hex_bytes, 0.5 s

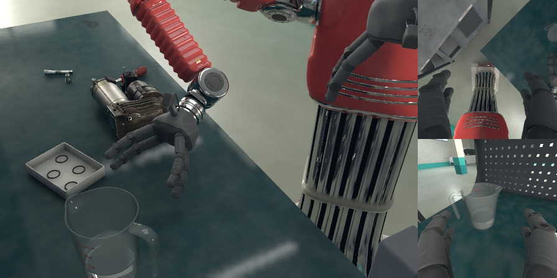R -121 557 657, -51 31 -80, -84 0 54, 126, tips 18 -74 147, 18 74 147, -18 74 147, -18 -74 147. L 253 332 561, 0 100 0, -96 0 29, 126, tips 18 74 147, 18 -74 147, -18 -74 147, -18 74 147. Camera 685, 0 59 81, 100 0 0

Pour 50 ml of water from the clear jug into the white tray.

7547189EC800800800000800800800800800800800800800800800800800800800800800800000800800800800800800800800800800800800
